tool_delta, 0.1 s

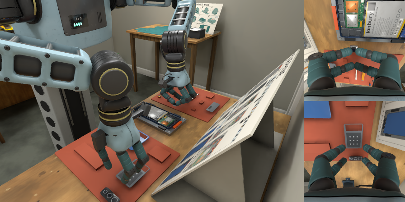R -71 341 289, 0 100 0, 75 0 -66, 39, tips 19 -28 131, 19 27 131, -19 27 131, -19 -28 131. L 90 361 581, 10 99 -3, -76 10 64, 5, tips 19 9 109, 19 -12 109, -19 -7 108, -19 7 108. Base. Camera 405, -1 51 86, 100 2 0

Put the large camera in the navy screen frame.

R500500500500500500499t500500500i500500500m500500500r500500500 L526476520504501501495t500497498i500504498m500502499r500498499 B500500500
